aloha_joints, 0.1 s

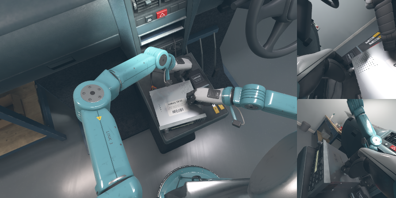R joints 56 32 -72 112 50 -36 5, 435 49 64, 15 37 -92, 32 86 40, 0, tips 14 48 122, 21 51 126, 7 50 124. L joints 93 27 -108 74 114 -35 -30, 564 70 31, -8 -4 -100, -44 90 -1, 7, tips 15 -35 125, 20 -57 126, 4 -57 125. Torso joints 270. Base. Camera 159 179 804, 38 5 -93, -4 -100 -7
[1.621, 0.474, -1.886, 1.300, 1.995, -0.619, -0.522, 0.08, 0.015, -0.035, 0.125, 0.020, -0.057, 0.126, 0.004, -0.057, 0.125, 0.983, 0.555, -1.254, 1.952, 0.877, -0.626, 0.079, 0.00, 0.014, 0.048, 0.122, 0.021, 0.051, 0.126, 0.007, 0.050, 0.124, 0.270, 0.000, 0.000, 0.000]

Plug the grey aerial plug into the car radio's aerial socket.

[1.621, 0.478, -1.887, 1.308, 1.994, -0.619, -0.521, 0.00, 0.018, -0.055, 0.118, 0.020, -0.043, 0.120, 0.004, -0.053, 0.124, 0.971, 0.541, -1.273, 1.915, 0.874, -0.622, 0.066, 0.00, 0.019, 0.072, 0.109, 0.019, 0.029, 0.115, 0.005, 0.040, 0.119, 0.269, 0.000, 0.000, 0.000]
